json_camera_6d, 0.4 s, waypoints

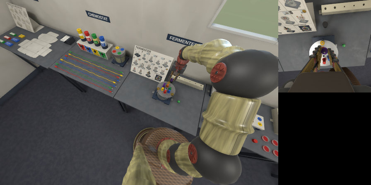R 288 -118 825, 0 44 90, 88 42 -21, 23. Base. Camera 1722, 0 -44 -90
{"arm": {"position": [0.288, -0.118, 0.825], "rotation": [0.474, -0.793, 0.384, 0.881, 0.425, -0.209], "gripper": 0.023}, "base": [0.000, 0.000, 0.000]}

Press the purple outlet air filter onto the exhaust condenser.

{"arm": {"position": [0.239, -0.118, 0.806], "rotation": [0.433, -0.810, 0.396, 0.901, 0.391, -0.187], "gripper": 0.010}, "base": [0.000, 0.000, 0.000]}
